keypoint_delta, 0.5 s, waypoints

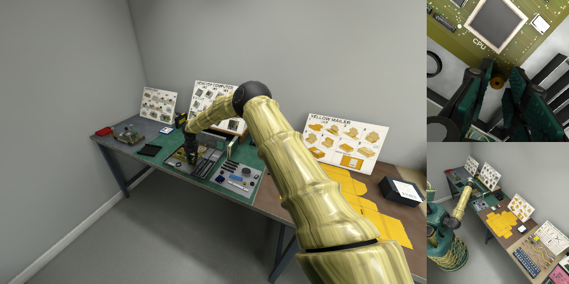R -134 681 762, 0 100 -1, 100 0 -8, 24. Base. Head -10 35. Camera 727, 0 58 82, 100 0 0

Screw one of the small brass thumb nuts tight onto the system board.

R498500499524501459480501542 B500500500 E501500
